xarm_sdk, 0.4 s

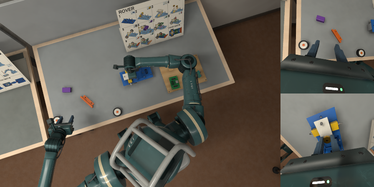R 472 -121 888, -1 -1 -100, 95 -30 -1, 22. L 402 331 974, 56 -25 -79, -41 -91 0, 50. Base. Camera 167 -7 2008, 15 -9 -99, -49 -87 0
right.set_servo_cartesian([471.9, -120.5, 888.0, -179.4, 0.8, 72.6])
right.set_gripper_position(170)
left.set_servo_cartesian([401.6, 331.5, 973.7, -179.7, -38.2, -24.5])
left.set_gripper_position(389)
base.move(0.0, 0.0, 0.0)

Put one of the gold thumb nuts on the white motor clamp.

right.set_servo_cartesian([473.2, -120.0, 887.9, -180.1, 0.8, 20.1])
right.set_gripper_position(0)
left.set_servo_cartesian([401.9, 331.7, 973.5, -179.7, -38.2, -24.5])
base.move(-0.2, -0.1, 0.0)
